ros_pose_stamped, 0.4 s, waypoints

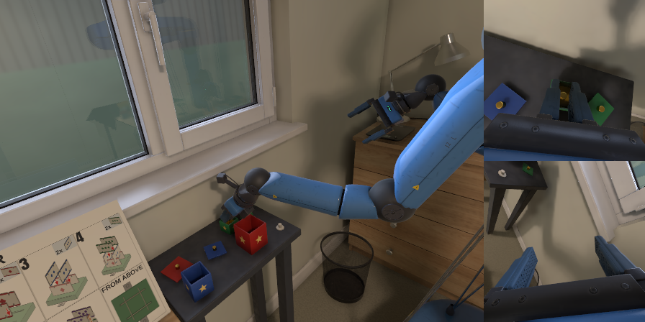R 478 35 262, 68 46 -57, 69 -11 72, 94. L 610 511 57, 62 18 -77, 29 -96 0, 18. Base. Camera -62 825 593, 78 -46 -42, -55 -83 -11
right_pose: {position: {x: 0.4783, y: 0.0348, z: 0.2618}, orientation: {x: 0.595, y: 0.658, z: 0.449, w: 0.107}}
right_gripper: {position: 0.0940}
left_pose: {position: {x: 0.6101, y: 0.5107, z: 0.0567}, orientation: {x: -0.930, y: -0.136, z: -0.338, w: 0.050}}
left_gripper: {position: 0.0183}
base: {forward: 0.0000, left: 0.0000, turn_left: 0.000}

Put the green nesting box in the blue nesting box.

right_pose: {position: {x: 0.4782, y: 0.0347, z: 0.2619}, orientation: {x: 0.595, y: 0.658, z: 0.449, w: 0.108}}
left_pose: {position: {x: 0.6040, y: 0.5173, z: 0.0844}, orientation: {x: -0.931, y: -0.128, z: -0.339, w: 0.047}}
left_gripper: {position: 0.0218}
base: {forward: -0.0001, left: 0.0002, turn_left: 0.000}
